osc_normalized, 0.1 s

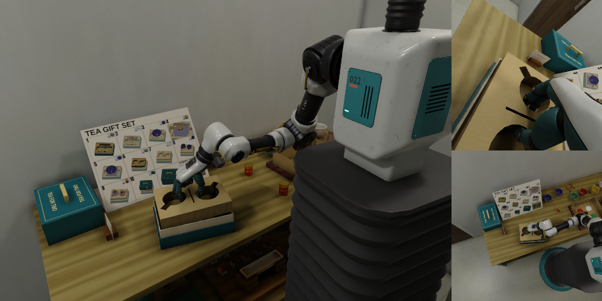R 351 -357 107, -5 -5 -100, 97 -22 -3, 27, tips 15 26 124, 24 68 125, 6 68 125, -10 43 56, -22 41 51. Base. Camera 575 460 673, -35 -83 -43, -91 41 -3

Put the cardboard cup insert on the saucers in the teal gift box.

[0.014, 0.007, -0.003, 0.000, 0.000, 0.000, 0.74, 0.000, 0.000, 0.000, 0.000, 0.000, 0.000, 0.000, 0.000, 0.000, 0.000, 0.000, 0.000, 0.000, 0.000, 0.000, 0.000, 0.000, 0.000]
